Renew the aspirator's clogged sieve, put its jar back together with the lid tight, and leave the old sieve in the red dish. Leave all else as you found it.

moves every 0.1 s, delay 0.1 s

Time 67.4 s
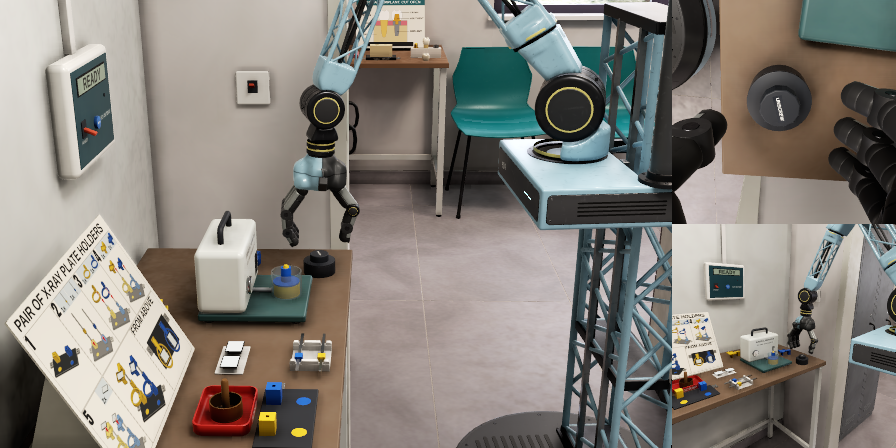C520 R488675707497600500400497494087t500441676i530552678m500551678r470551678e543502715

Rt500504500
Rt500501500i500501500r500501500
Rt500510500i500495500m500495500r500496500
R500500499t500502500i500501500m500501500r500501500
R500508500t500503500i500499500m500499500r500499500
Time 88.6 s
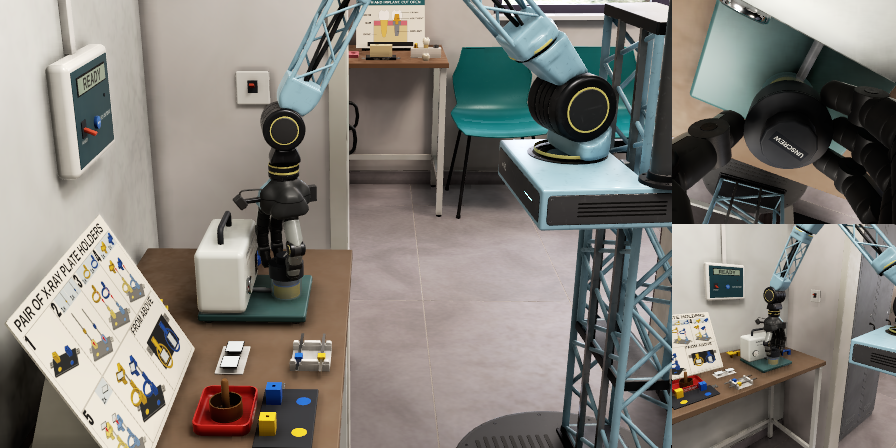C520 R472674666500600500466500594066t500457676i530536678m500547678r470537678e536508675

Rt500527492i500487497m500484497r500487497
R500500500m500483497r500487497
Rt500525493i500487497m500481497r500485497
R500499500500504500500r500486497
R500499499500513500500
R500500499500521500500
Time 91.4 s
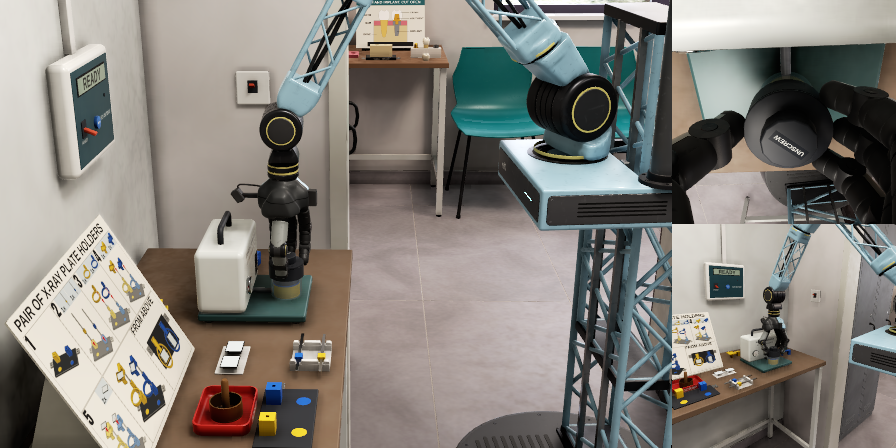C520 R472672666500600501514499599069t500457675i530536678m500549678r470536678e539507668

R506458502499496508500t500490500i500513500m500509500r500513500
R511460501499491516500i500512500r500512500
R513462501499487521500i500508500m500504500
R514463502499486523500m500501500
R512470503499488521500m500499500
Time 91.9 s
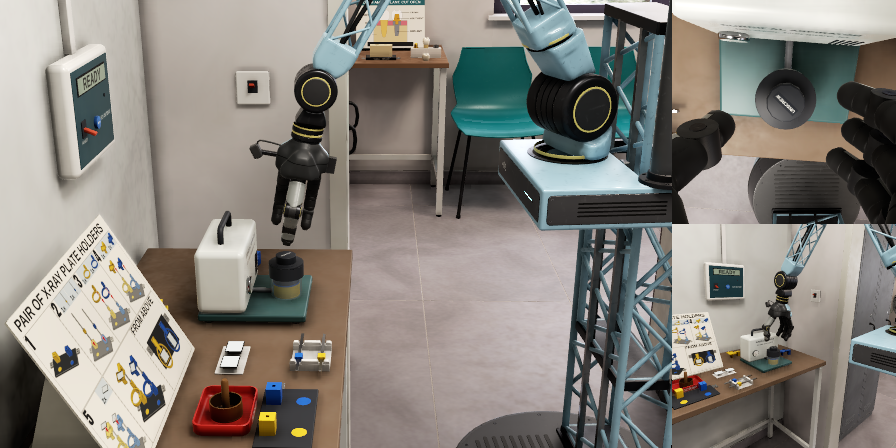C520 R476651667473596497498503600086t500448675i530550678m500558678r470550678e562490676

R510477502500491517500m500498500
R508482501500492514500m500497500
R505490500499493512500m500496500
R503499502499494510500
R500504500499496507500m500497500
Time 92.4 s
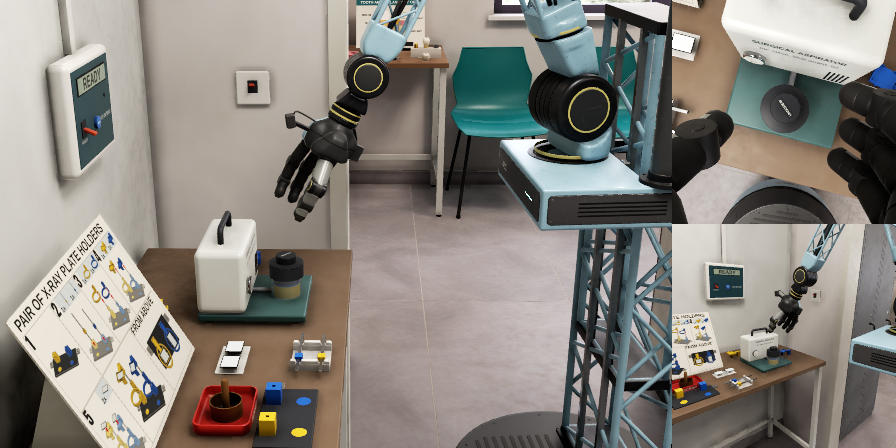C520 R479643668450586491483501599083t500447675i530550678m500554678r470550678e573485686

Rm500497500
Rm500497500
hold
R500500500
hold
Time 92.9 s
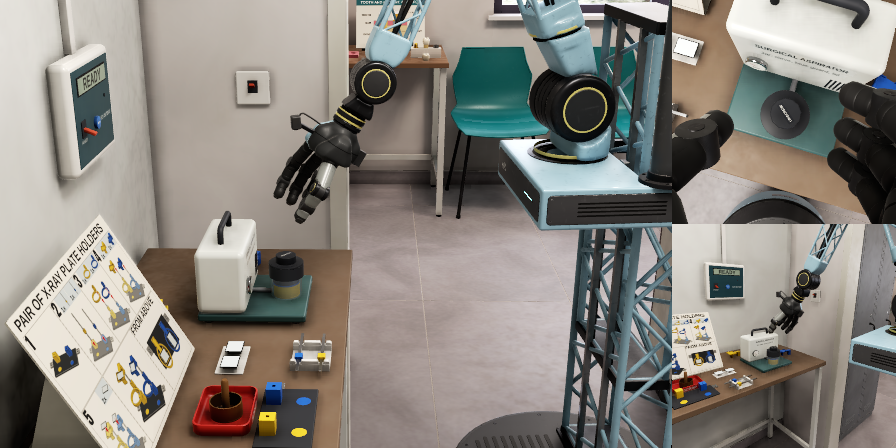C520 R479644667448585490481500598080t500447675i530550678m500551678r470550678e572485688

hold
hold
hold
hold
hold
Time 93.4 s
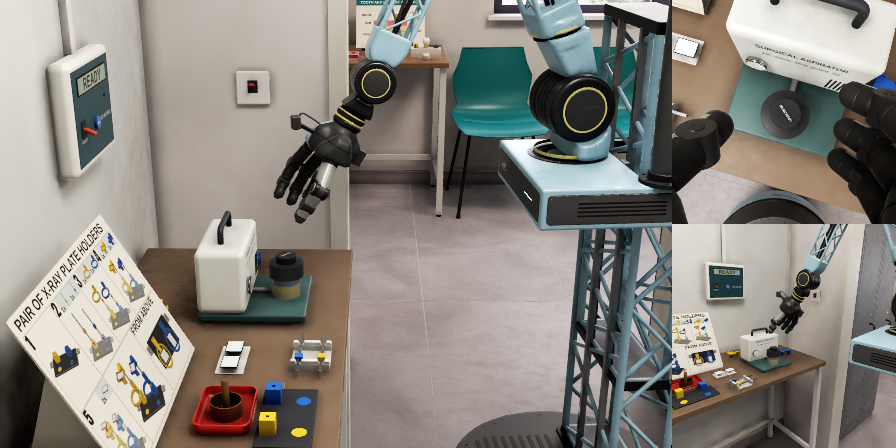C520 R479644667448585490481501598080t500447675i530550678m500551678r470550678e572485688

hold
hold
hold
hold
hold
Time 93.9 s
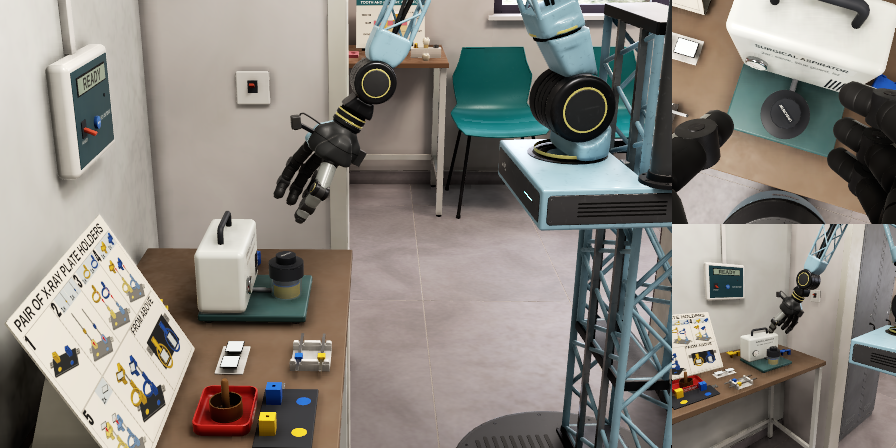C520 R479644667448585490481501598080t500447675i530550678m500551678r470550678e572485688

done
